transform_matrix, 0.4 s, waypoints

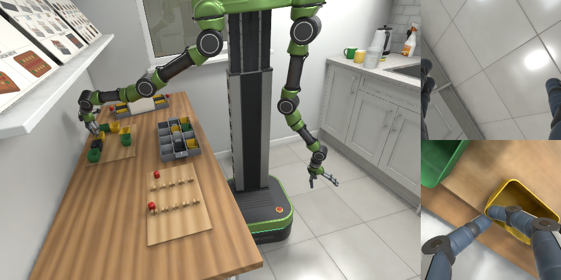R -53 -947 916, 0 0 -100, 59 81 0, 12, tips 0 -8 145, 12 5 144, -12 37 147. L 196 383 480, 29 41 -87, -50 -71 -50, 126, tips 0 75 145, 12 -74 147, -12 -74 147. Base. Camera 1204 -315 1539, -85 3 -53, 10 99 -10
right matrix: -0.809 0.588 -0.001 -0.053 0.588 0.809 0.004 -0.947 0.003 0.003 -1.000 0.916; gripper: 0.012; thumb: 0.000 -0.008 0.145; index: 0.012 0.005 0.144; middle: -0.012 0.037 0.147
left matrix: 0.819 -0.497 0.286 0.196 -0.573 -0.708 0.412 0.383 -0.002 -0.502 -0.865 0.480; gripper: 0.126; thumb: 0.000 0.075 0.145; index: 0.012 -0.074 0.147; middle: -0.012 -0.074 0.147
base: 0.000 0.000 0.000

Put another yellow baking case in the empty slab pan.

right matrix: -0.809 0.588 -0.001 -0.053 0.588 0.809 0.004 -0.947 0.003 0.003 -1.000 0.955; gripper: 0.008; thumb: 0.000 -0.006 0.144; index: 0.012 0.003 0.142; middle: -0.012 0.038 0.147
left matrix: 0.819 -0.497 0.287 0.196 -0.573 -0.708 0.412 0.383 -0.001 -0.502 -0.865 0.480
